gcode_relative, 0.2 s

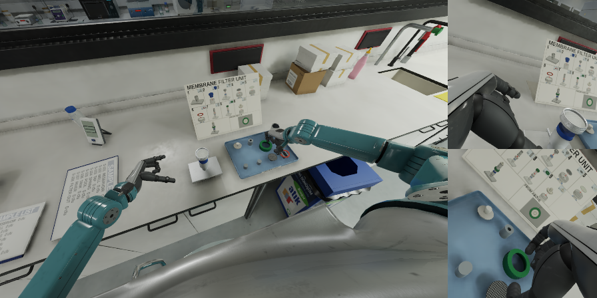R 445 -386 99, 1 -2 -100, 100 3 1, 32, tips 15 15 109, 16 80 109, 6 43 74. L 435 81 174, 17 -85 -50, -98 -19 0, 72, tips 15 12 123, 16 -106 124, 6 -44 74. Base. Camera 92 -25 653, 59 -20 -78, -33 -95 0

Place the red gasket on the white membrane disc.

T1 G91 G1 X-5.1 Y-43.2 Z-14.2 A0.6 B0.4 C-0.4 S31.9
T2 G91 G1 X0.0 Y0.0 Z0.0 A0.0 B0.0 C0.0 S71.6
